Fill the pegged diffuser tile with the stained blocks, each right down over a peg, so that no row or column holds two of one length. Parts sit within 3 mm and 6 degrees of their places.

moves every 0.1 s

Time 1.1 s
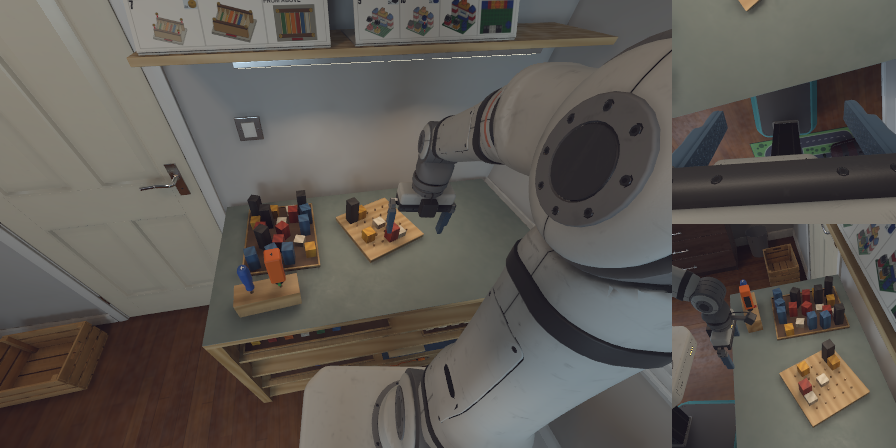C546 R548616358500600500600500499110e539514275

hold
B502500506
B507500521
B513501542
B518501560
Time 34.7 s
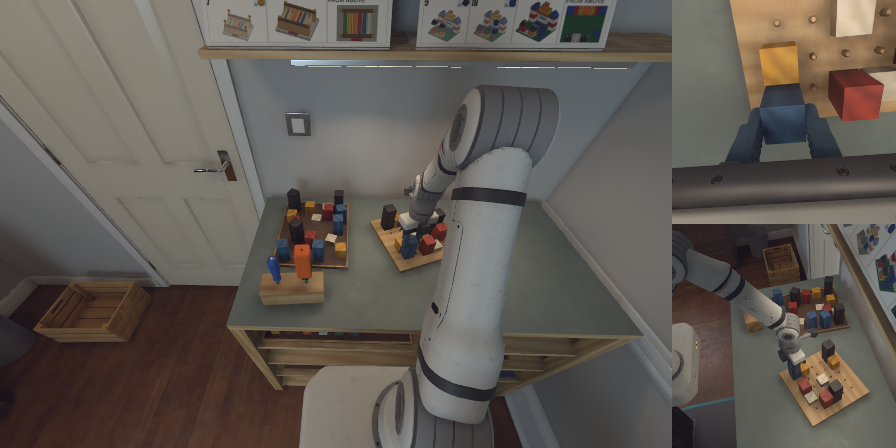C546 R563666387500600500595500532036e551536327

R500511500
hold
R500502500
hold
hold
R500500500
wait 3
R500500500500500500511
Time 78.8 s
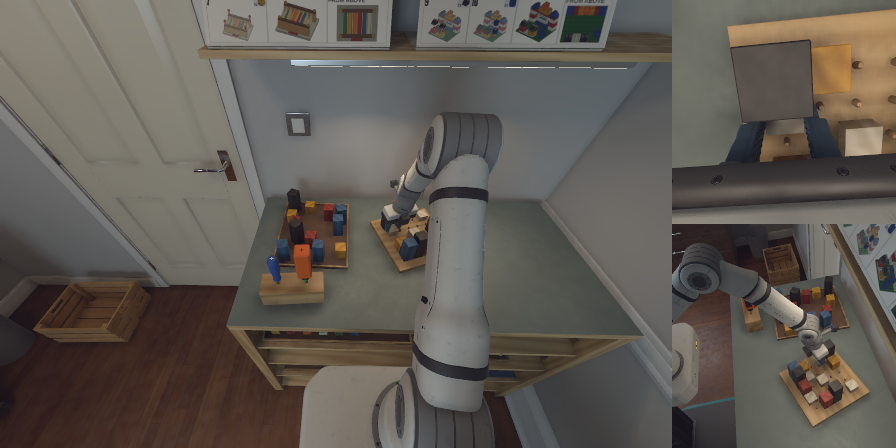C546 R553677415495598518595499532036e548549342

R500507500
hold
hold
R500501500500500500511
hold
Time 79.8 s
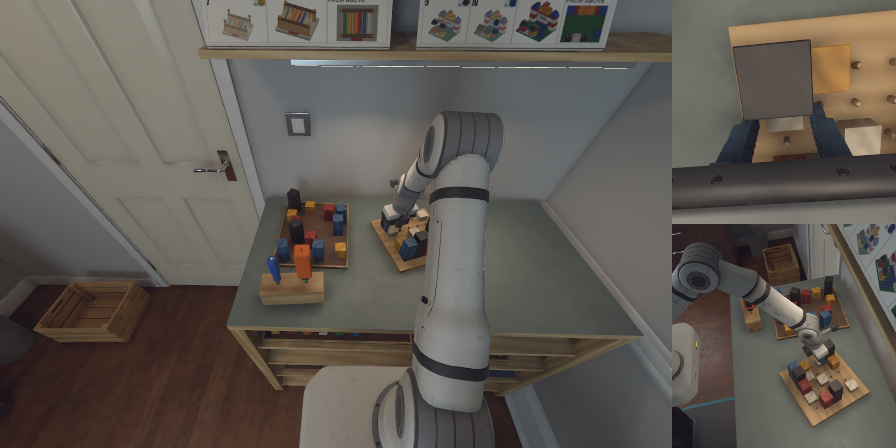C546 R553675415495598519595499532047e548549341

R500466499
R500462500
R500461500
R496462501
R489464503
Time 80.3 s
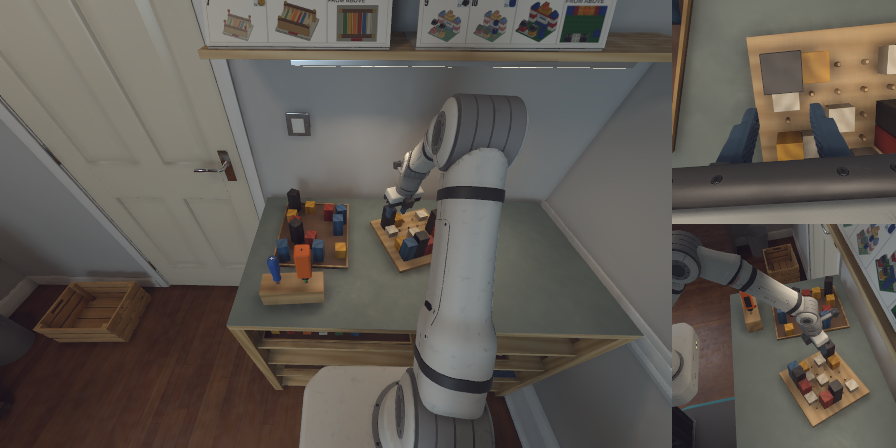C546 R552656415495598519595499531047e547540333

R476469508499502500500
R461478514499505500500
R449487519499508500500
R445494520499510500500
R445497519500510501500
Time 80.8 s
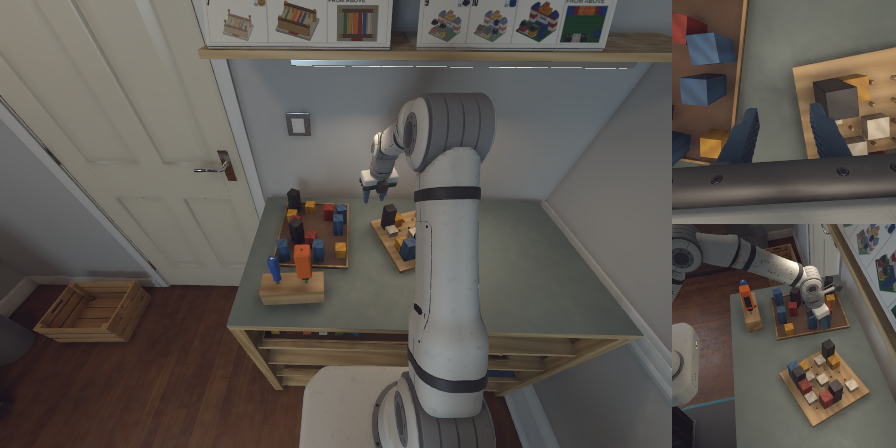C546 R531647423497598518598499520047e537539333

R445498519500510501500
R444499519500511500500
R444499520500511500500
R444499520500511500500
R445499520500510501500
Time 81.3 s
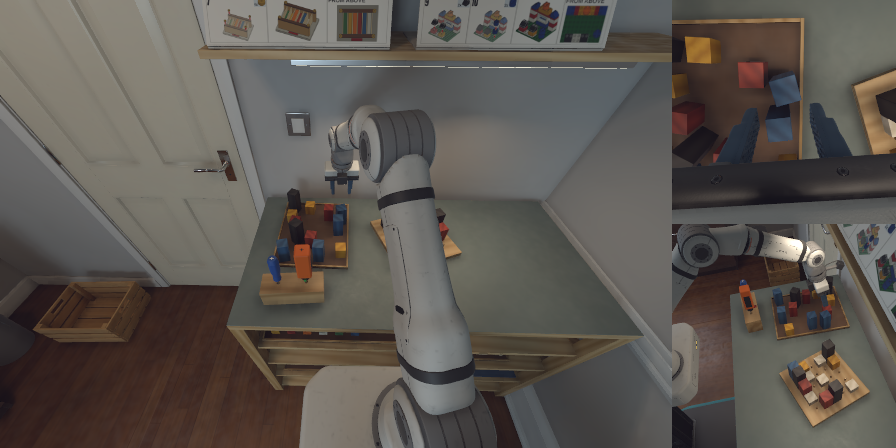C546 R502647433501598518600499501047e523548339

R445500520500510501500
R445502519500510501500
R447507518500509500500
R452514517500506500500
R465520513
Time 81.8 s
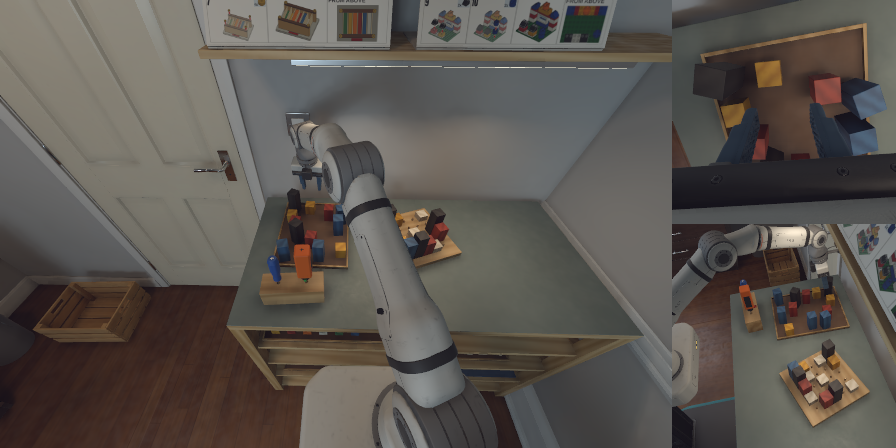C546 R476651443503599517599499487047e508565348

R481521507
R493515502
R499507500
hold
hold
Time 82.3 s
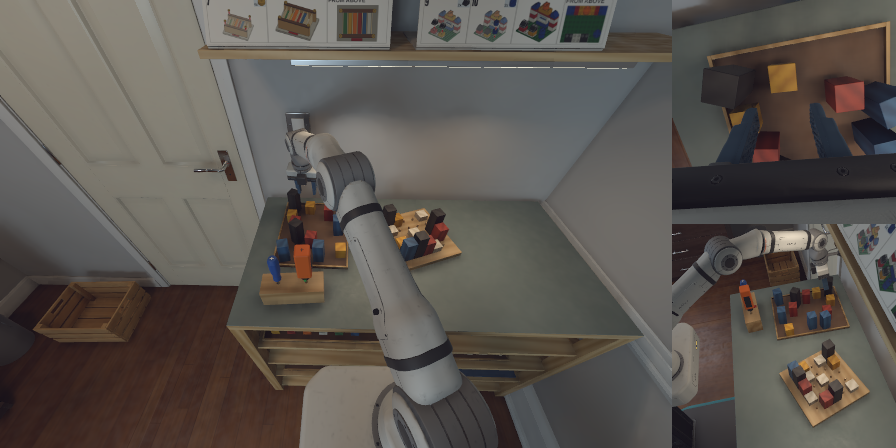C546 R473656444503598517599500487047e505572350

hold
hold
R501502507
R502506514500499500500
R502515516499498500500
R501521513
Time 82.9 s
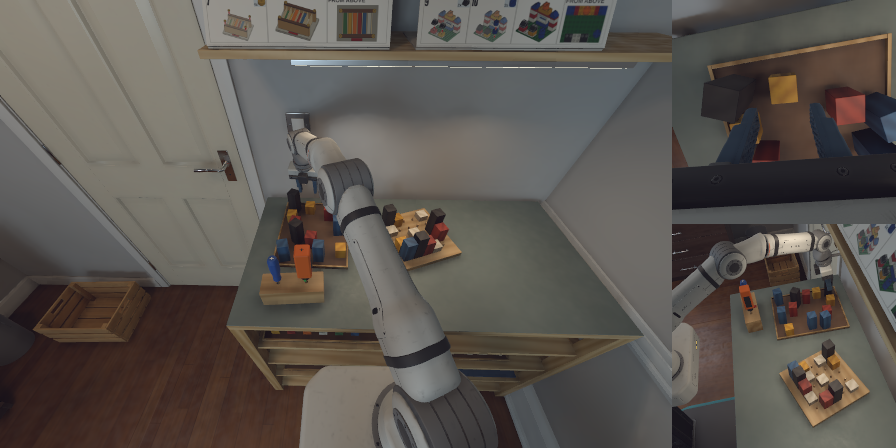C546 R474659448502599517599500488047e505578353

R500528507500499500500
R500531503
R500527501
R500519500
R500509500
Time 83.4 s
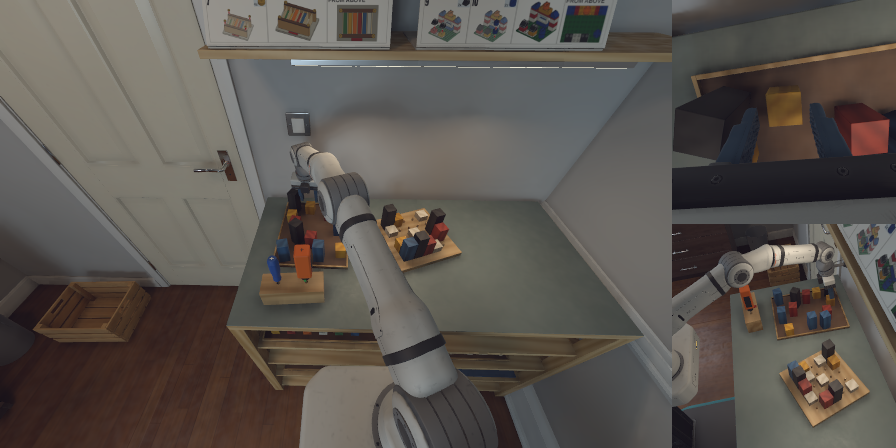C546 R474672450502599517599500489047e504588356

hold
hold
hold
R500506499
R500512499
R500517500
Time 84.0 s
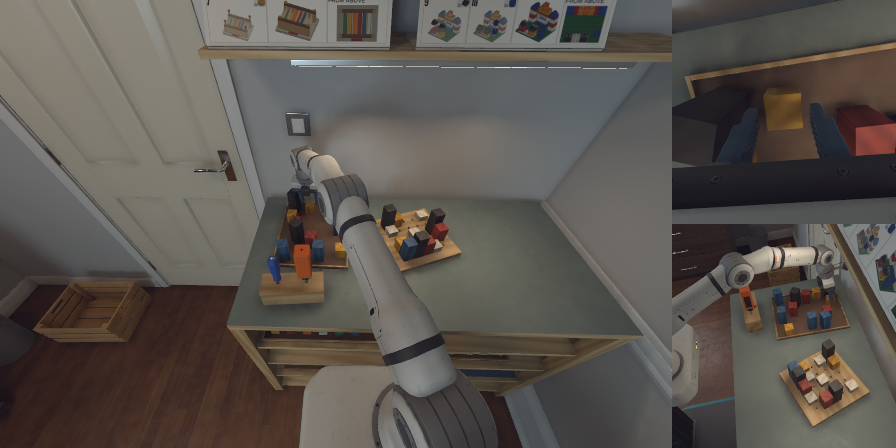C546 R474676450502599517599500489047e504589357

R500515500
R500513500
R500510500
R500506500
hold
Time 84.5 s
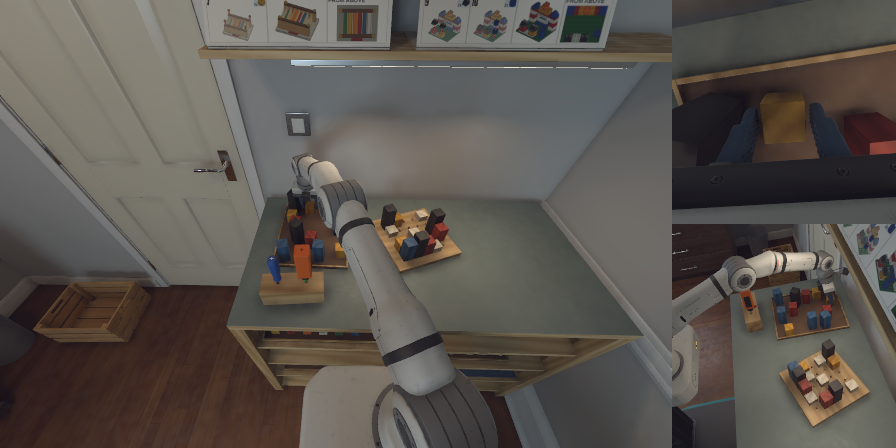C546 R474682450502599517599500489047e504593357

hold
hold
R500499500500500500481
hold
hold
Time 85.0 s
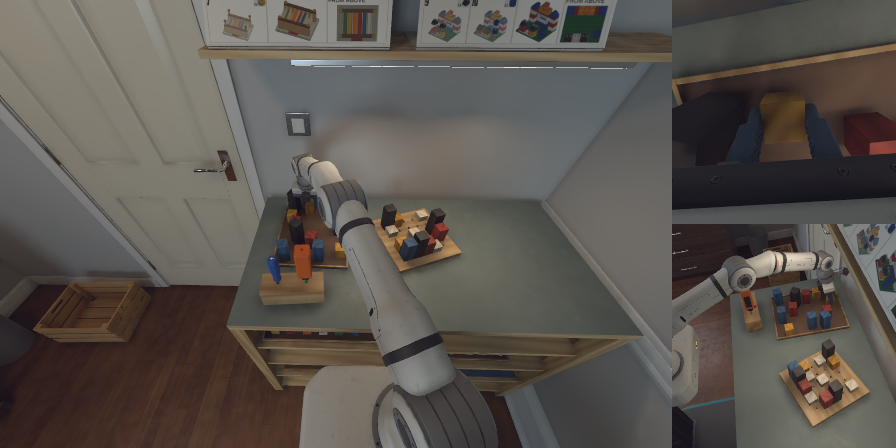C546 R474682450502599517599500489036e504593357

hold
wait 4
R500490499
R500480499
R501468499
R505465498
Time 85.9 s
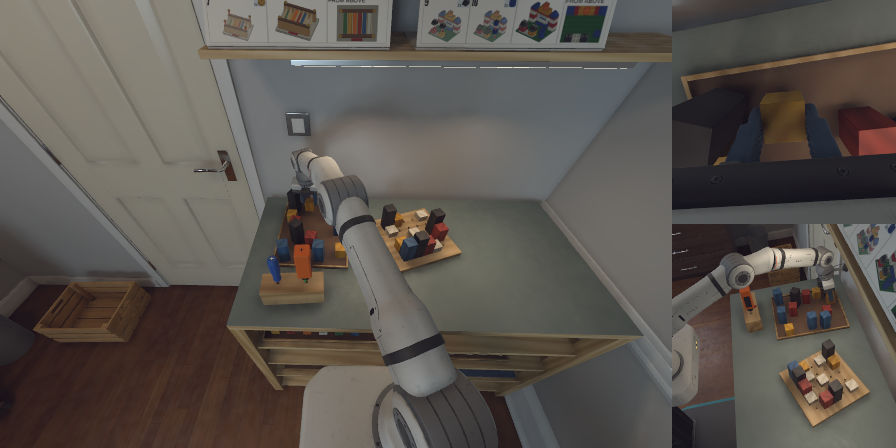C546 R474675450502599517599500489036e504588357

R518463494500502500500
R532465488500505500500
R544470485500511500500
R550476483500516500500
R553483482499519500500
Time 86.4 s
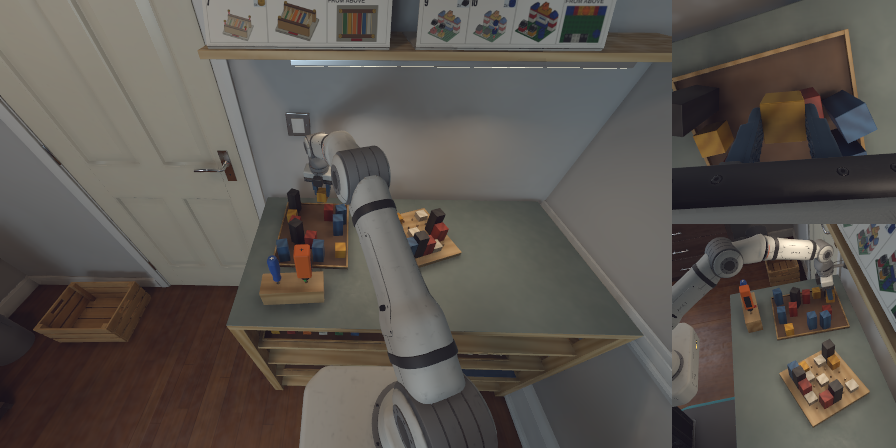C546 R490659444504598517597500476036e513567351

R554484481499519500500
R555485481499520499500
R554485481500520499500
R554486481500520500500
R554485481500520500500
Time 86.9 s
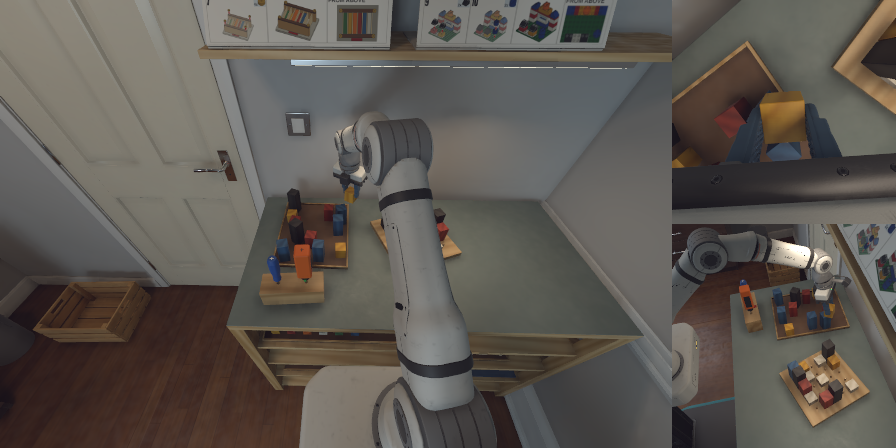C546 R518651435509599514583500444036e526552343

R554485481499521500500
R553485481499520499500
R553486481500520499500
R554486481500520499500
R554485481500520500500
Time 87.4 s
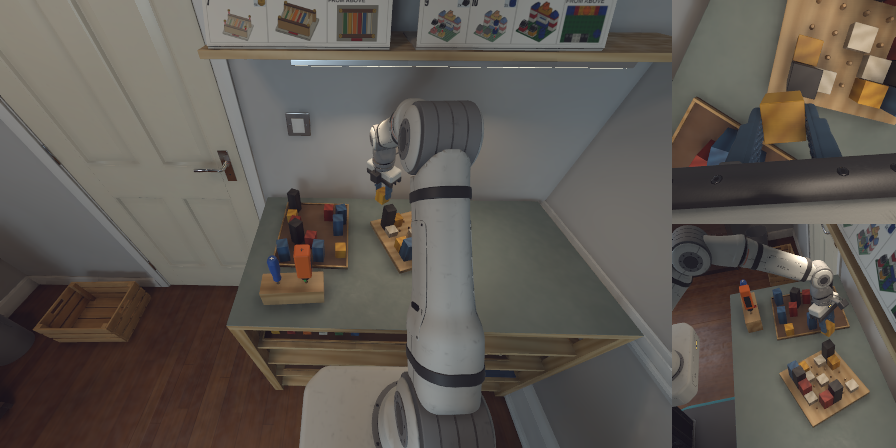C546 R545644425514598510558500418036e538543336

R554485481499520500500
R553487480499518500500
R552491481500515499500
R548499483500509499500
R540507486500505500500
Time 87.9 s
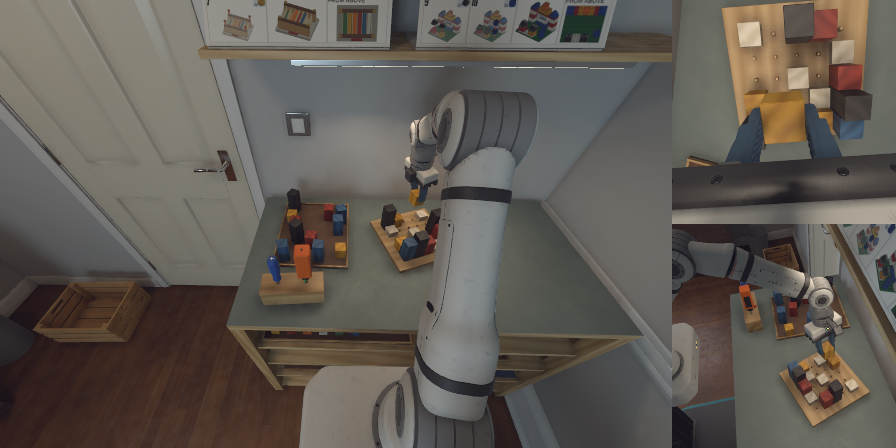C546 R572639416516598506533500406036e549538330

R525515491
R512516497
R503511499
hold
hold
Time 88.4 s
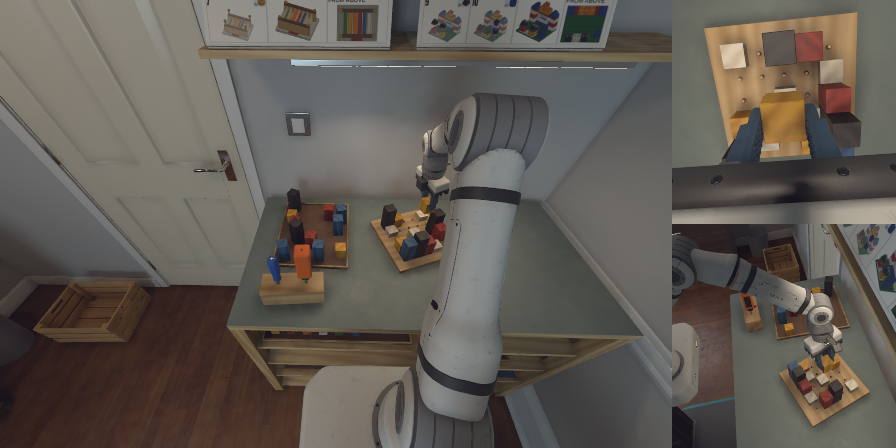C546 R579645413516599505532500405036e552539331

hold
hold
R508503502
R515507504
R516514505
